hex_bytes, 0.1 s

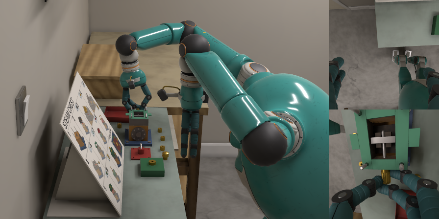R -62 704 1796, 20 98 2, -98 20 -6, 0, tips 0 -9 144, 12 16 147, -12 -6 140. L 84 571 1262, 0 100 1, 4 -1 100, 126, tips 0 75 145, 12 -74 147, -12 -74 147. Camera 792, 2 36 93, 100 -4 0

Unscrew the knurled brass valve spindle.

8037FC8007268027F5FFF800800800800800800800800800800800800800800800000800800800800800800800800800
